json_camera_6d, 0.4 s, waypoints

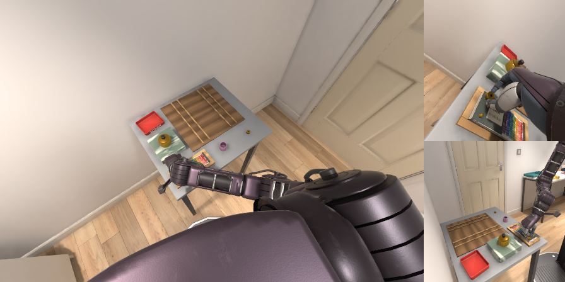R -150 118 716, 0 50 87, -55 -72 41, 7, tips 12 27 104, 13 56 105, 5 37 55, -8 34 50, -18 34 45. Base. Head -22 61. Camera 1508, 0 -49 -87
{"arm": {"position": [-0.150, 0.118, 0.716], "rotation": [-0.833, 0.479, -0.277, -0.553, -0.725, 0.411], "gripper": 0.007, "thumb": [0.012, 0.027, 0.104], "index": [0.013, 0.056, 0.105], "middle": [0.005, 0.037, 0.055], "ring": [-0.008, 0.034, 0.050], "little": [-0.018, 0.034, 0.045]}, "base": [0.000, 0.000, 0.000], "head": [-0.378, 1.056]}

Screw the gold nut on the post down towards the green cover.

{"arm": {"position": [-0.150, 0.118, 0.716], "rotation": [-0.385, 0.804, -0.453, -0.923, -0.333, 0.194], "gripper": 0.011, "thumb": [0.012, 0.022, 0.104], "index": [0.013, 0.056, 0.105], "middle": [0.005, 0.037, 0.060], "ring": [-0.008, 0.034, 0.054], "little": [-0.018, 0.033, 0.048]}, "base": [0.000, 0.000, 0.000], "head": [-0.378, 1.056]}
